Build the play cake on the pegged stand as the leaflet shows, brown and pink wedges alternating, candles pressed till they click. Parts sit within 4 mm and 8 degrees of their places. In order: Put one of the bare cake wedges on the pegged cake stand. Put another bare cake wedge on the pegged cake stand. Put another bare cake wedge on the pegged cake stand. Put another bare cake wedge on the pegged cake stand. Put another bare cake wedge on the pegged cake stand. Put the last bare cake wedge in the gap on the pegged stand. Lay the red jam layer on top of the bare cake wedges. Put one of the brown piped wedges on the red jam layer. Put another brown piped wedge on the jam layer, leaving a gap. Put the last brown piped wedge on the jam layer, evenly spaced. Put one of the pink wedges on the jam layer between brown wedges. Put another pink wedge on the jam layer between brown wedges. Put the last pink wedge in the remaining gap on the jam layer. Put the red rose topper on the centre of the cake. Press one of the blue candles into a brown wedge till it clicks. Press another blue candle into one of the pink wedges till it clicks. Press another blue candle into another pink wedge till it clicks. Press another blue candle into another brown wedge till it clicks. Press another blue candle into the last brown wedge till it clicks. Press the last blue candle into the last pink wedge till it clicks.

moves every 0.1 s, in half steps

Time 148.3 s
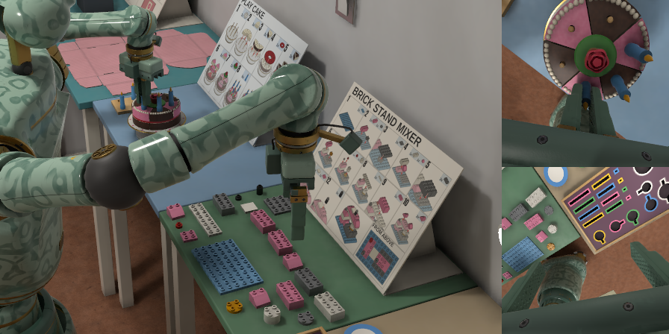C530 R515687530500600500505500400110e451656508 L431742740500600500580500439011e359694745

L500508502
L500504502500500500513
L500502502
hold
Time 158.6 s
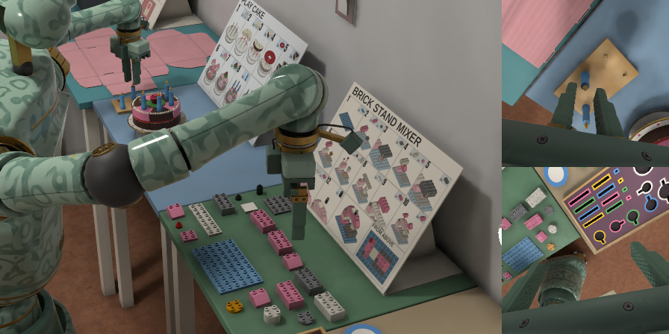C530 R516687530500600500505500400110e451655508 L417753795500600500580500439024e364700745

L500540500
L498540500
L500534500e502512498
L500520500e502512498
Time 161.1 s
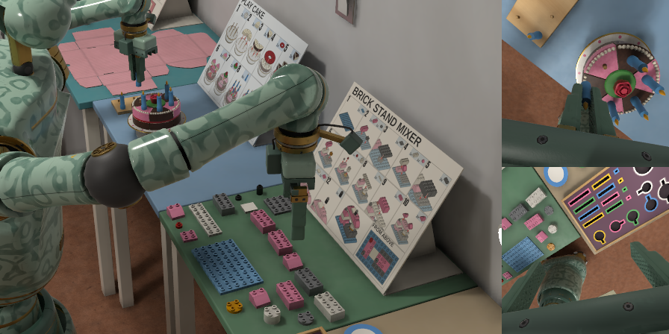C530 R516687530500600500505500400110e451655508 L427734755500600501579501439011e356694744

L508518465e502508500
L502508486
hold
hold
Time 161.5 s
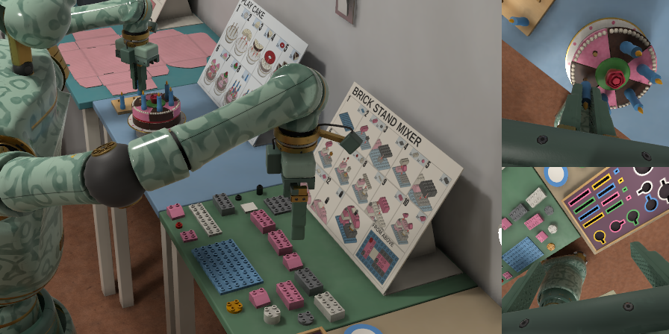C530 R516687530500600500505500400110e451655508 L428736750500600500580500439011e356695743

L500500500
hold
L500504500
L500506500
L500508502
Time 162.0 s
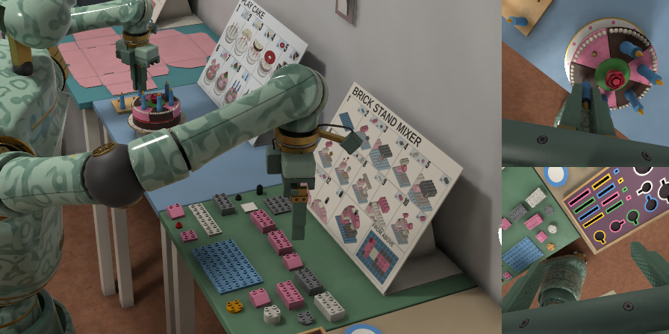C530 R516687530500600500505500400110e451655508 L428737750500600500579500439011e357695744

L498510502
L498510500
L500510498
L500510498
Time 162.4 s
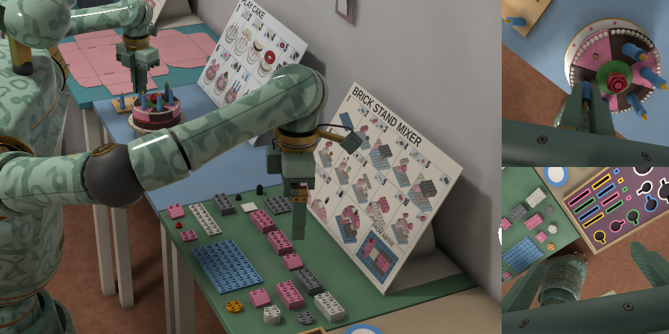C530 R516687530500600500505500400110e451655508 L428740751500600500580500439011e356696743

L500510500
L500514500
L500516500
L500522502
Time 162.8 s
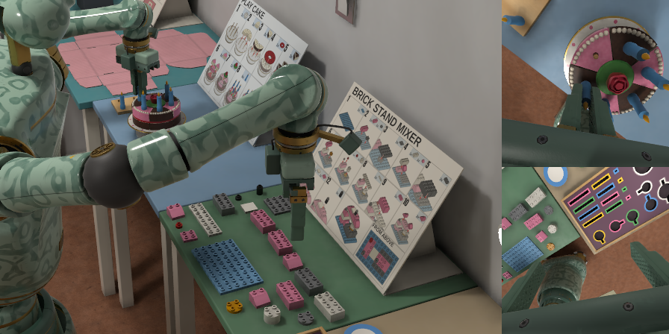C530 R515687530500600500505500400110e451655508 L428742750500600500580500439011e356696743

L500512502
L500506502
L500502502500500500513
hold
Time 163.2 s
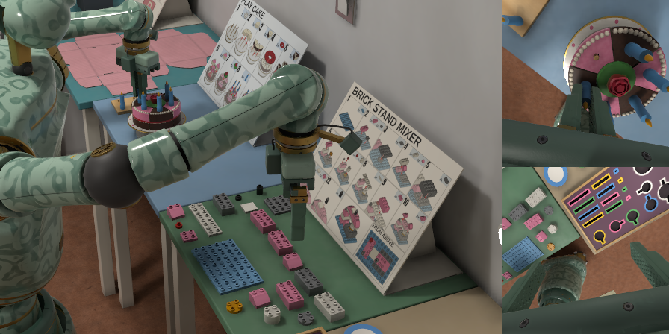C530 R516687530500600500505500400110e451655508 L428742750499600500579501439011e356696743

hold
L500498500
hold
hold
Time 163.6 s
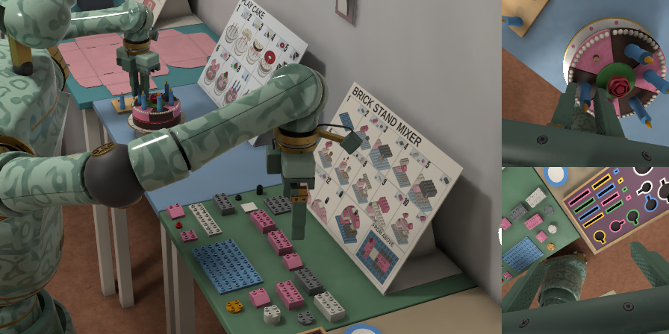C530 R516687530500600500505500400110e451655508 L428742751500600500580500439024e356696743

hold
L498486500
L498472500e502498502
L500448500e505492505
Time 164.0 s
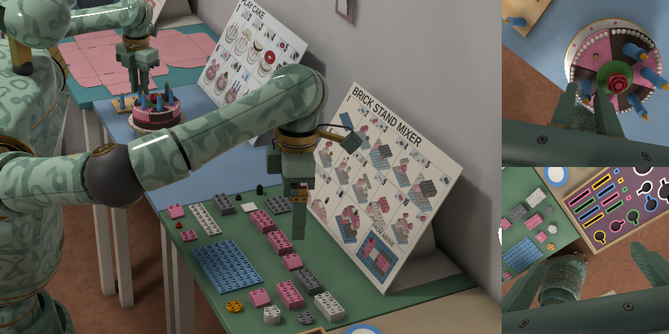C530 R516687530500600500505500400110e451655508 L428738751500600500580500439024e356696743

L498432502
L493444509
L485470522
L470494550
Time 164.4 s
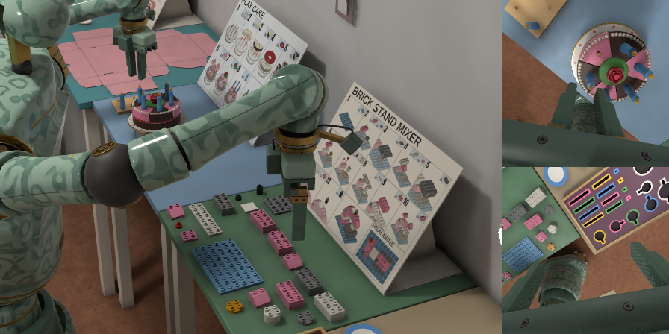C530 R516687530500600500505500400110e451655508 L426729754500600500579500439024e357692744

L453516578e474524487
Re500502500 L441546598e476544483
L440572602e484556482
L450584585500500500500e490554483
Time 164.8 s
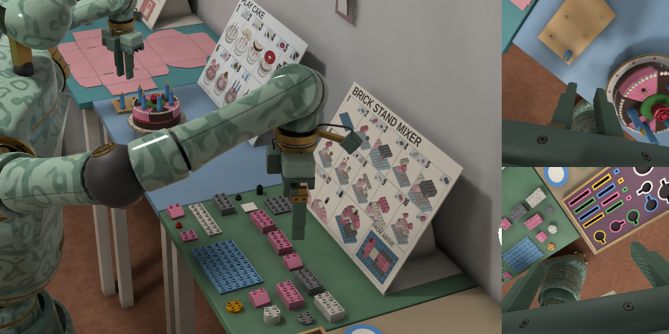C530 R516687530500600500505500400110e451655508 L416737772500600500580500439024e352700741

L463580561e498550486
L480556533e501536490
L491532513
L500512502
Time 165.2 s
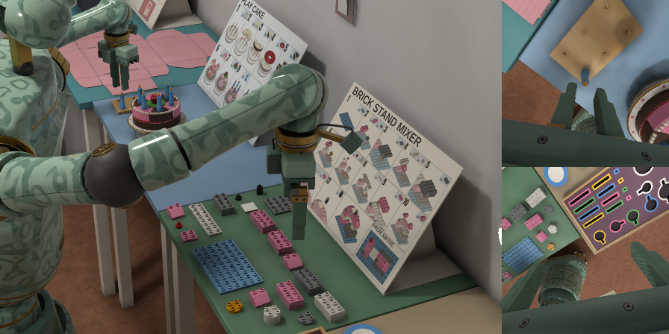C530 R516687530500600500505500400110e451655508 L411749780500600499580500440024e352707739

hold
hold
hold
L500508500
L500520502
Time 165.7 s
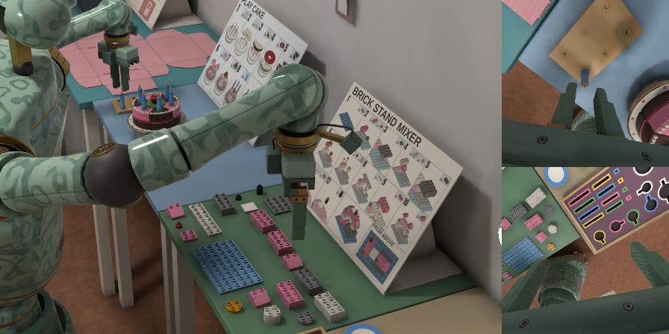C530 R516687530500600500505500400110e451655508 L411750780500600500580500439024e352708739

L498534502
L500542500e503526492
L500540498
L500534498500502498500
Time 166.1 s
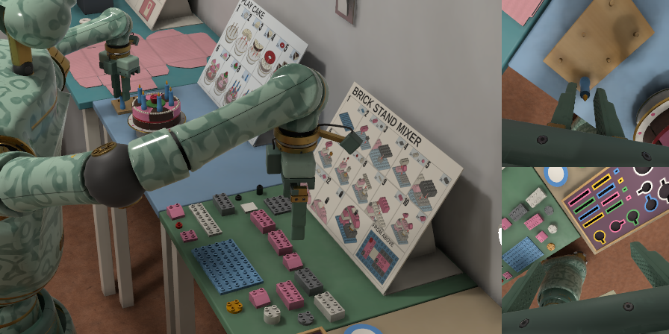C530 R516687530500600500505500400110e451655508 L411758780500600500580500440024e353712737

L500522500
L500508500500500500477
hold
hold
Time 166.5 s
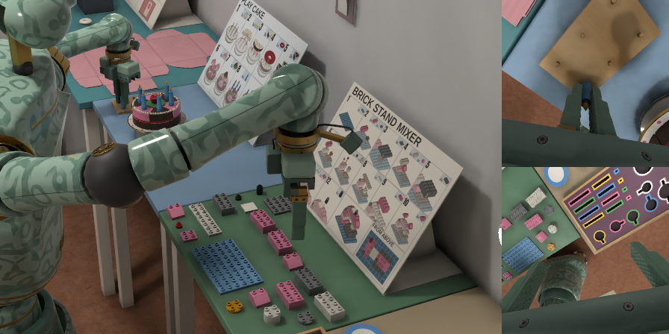C530 R516687530500600500505500400110e451655508 L411761780500600500579500439011e353713737

L498498500
hold
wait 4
L500488500
L500474500
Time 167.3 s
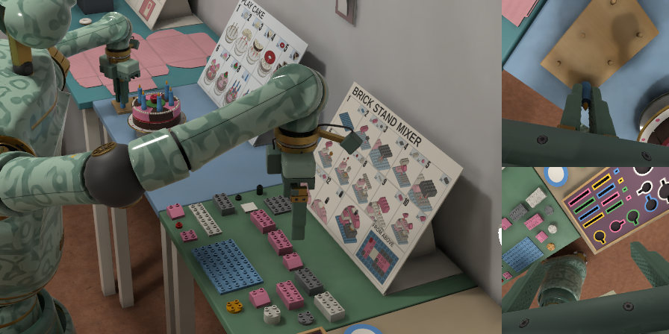C530 R516687530500600500505500400110e451655508 L411760780500600500579500439011e353713737

L500448498e499478508
L505422493e499466512
L524406479e504446520
L544404461e515440524
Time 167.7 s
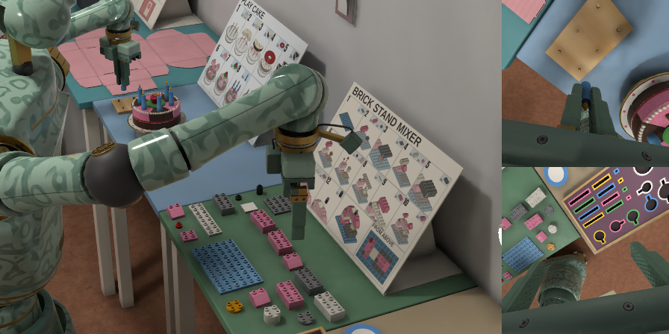C530 R516687530500600500505500400110e451655508 L414743777500600500579500439011e353706739

L567424440e529444527
L582452428e544456527
L582480428e547470523
L569498435
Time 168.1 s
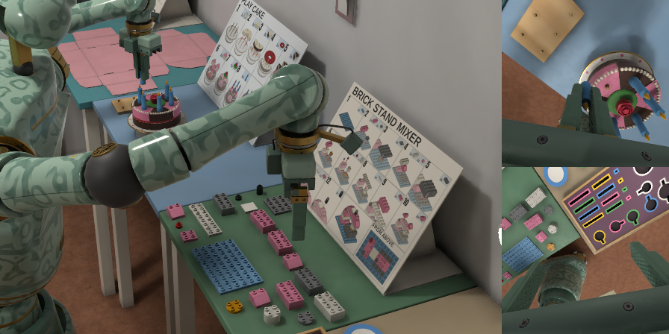C530 R516687530500600500505500400110e451655508 L430735763500600500579500439011e360696745

L545504456
L523504477
L509502491
hold
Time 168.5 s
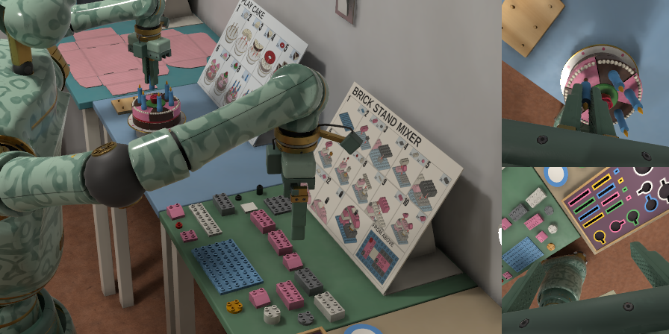C530 R516687530500600500505500400110e451655508 L435736759500600500579500439011e364694746

hold
hold
L500502500
L500506500
L500508500
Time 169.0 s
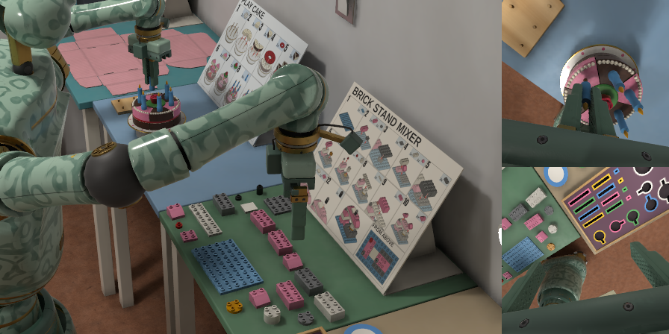C530 R516687530500600500505500400110e451655508 L435737759500600500579500439011e364695746

L500508500
L500508500
L500508498
L498508498
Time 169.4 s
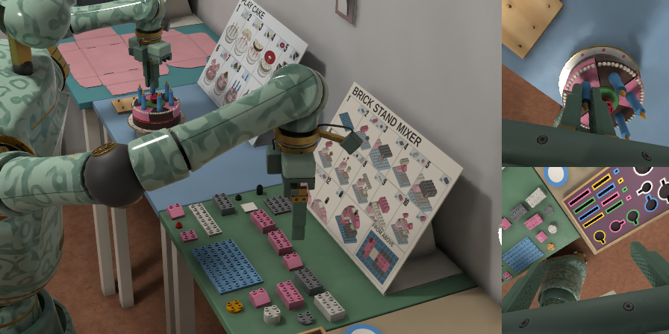C530 R516687530500600500505500400110e451655508 L435739758500600500579500439011e364695746

L498508500
L500510500
L500510500
L500512500
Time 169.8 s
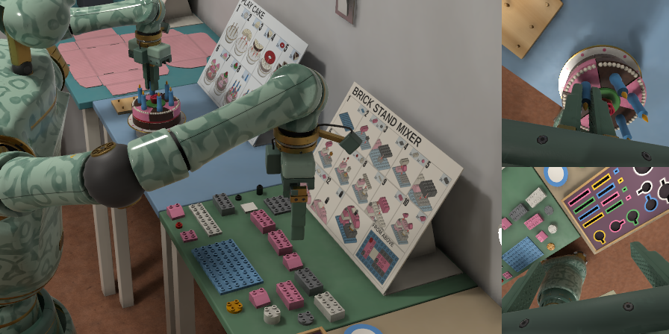C530 R515687530500600500505500400110e451655508 L435740758500600500579500439011e364695746

L500514502
L500508500
L500510500
hold
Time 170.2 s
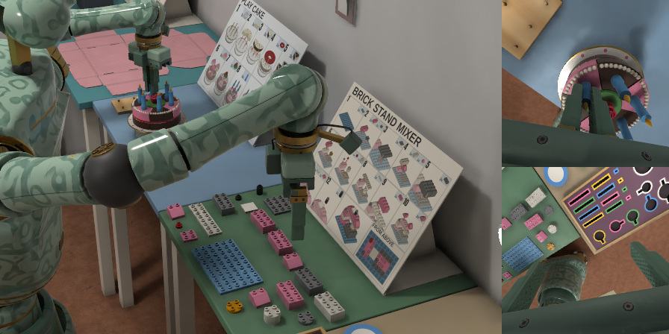C530 R515687530500600500505500400110e451655508 L435742758500600500579500439011e364695746

L500504502
L500500502500500500513
hold
hold
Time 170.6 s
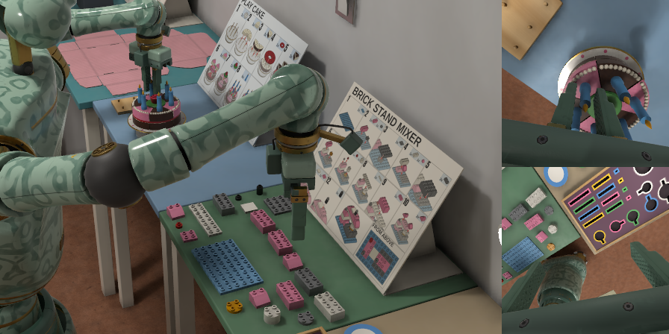C530 R516687530500600500505500400110e451655508 L435742759500600500579500439024e364695746

hold
hold
hold
L500490500
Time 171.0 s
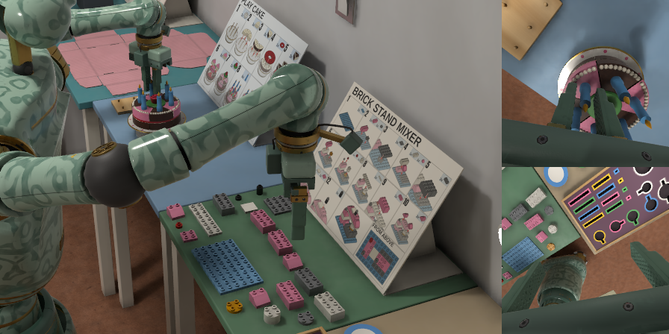C530 R516687530500600500505500400110e451655508 L435742759500600500579500439024e364695746

L500476500e500502500
L498448500e506494503
L498424500e507484505
L495410507e513476507
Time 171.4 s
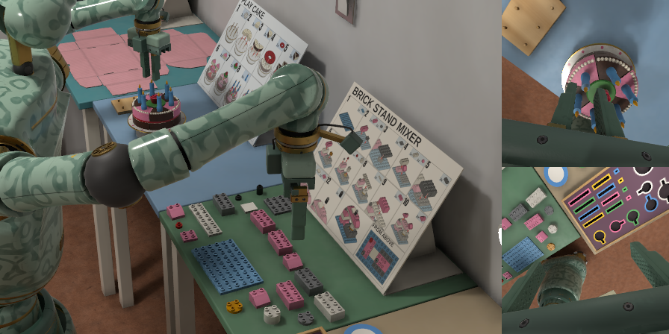C530 R516687530500600500505500400110e451655508 L435730759500600500579500439024e365694746

Re498498500 L490410517e511470507
Re500502500 L479432541e500466502
L467460564e492470499
L463480577e490482497
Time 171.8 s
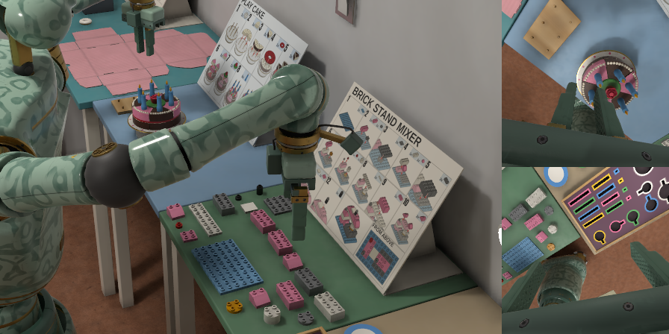C530 R516687530500600500505500400110e451655508 L432718766500600499579499439024e365688747

L463492575502500500500e494492499
L472500554
L483500530
hold
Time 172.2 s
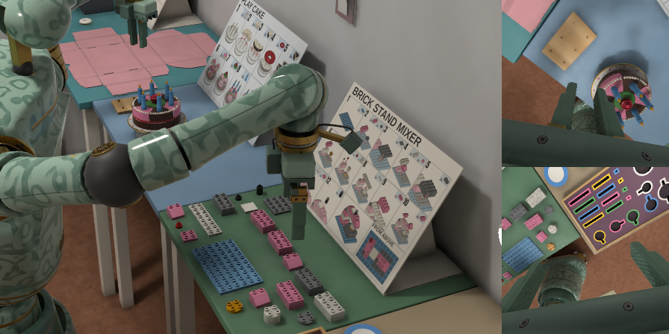C530 R516687530500600500505500400110e451655508 L426717778500600500579499439024e364687747

hold
hold
hold
hold
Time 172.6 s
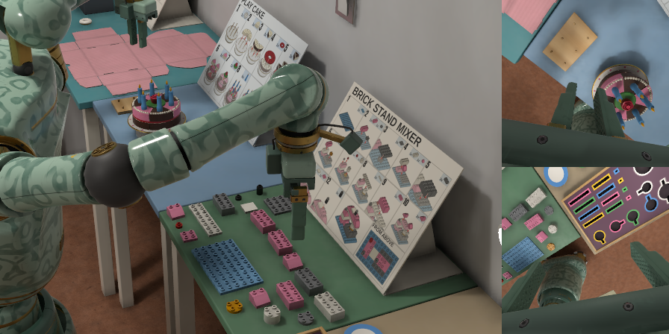C530 R516687530500600500505500400110e451655508 L426717778500600500579500439024e364687747

hold
hold
hold
hold
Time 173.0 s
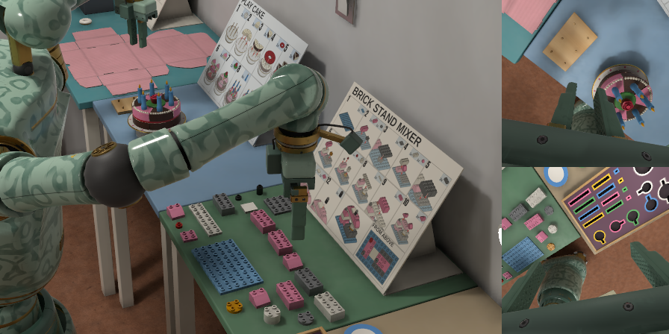C530 R516687530500600500505500400110e451655508 L426717778500600500579500439024e364687747

done
